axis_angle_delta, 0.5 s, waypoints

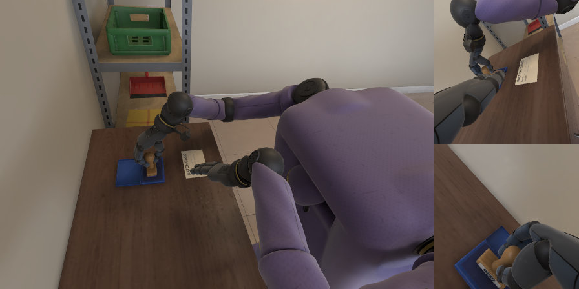R 587 -249 56, -1 -1 -100, 99 15 -1, 11, tips 15 29 104, 26 56 105, 7 56 105. L 411 -84 86, 1 -1 -100, -67 74 -1, 26, tips 51 -88 63, 26 -130 85, 7 -130 85. Camera 563 302 607, -23 -71 -66, -97 23 9

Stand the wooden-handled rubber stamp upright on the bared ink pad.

right position: 0.0 0.0 -0.5; gripper: 0.0; thumb: 0.1 0.8 -0.2; index: 0.0 -0.7 -0.2; middle: 0.0 -0.3 0.0
left position: 0.0 0.0 0.0; gripper: 2.5; index: 0.0 0.0 0.0; middle: 0.0 0.0 0.0
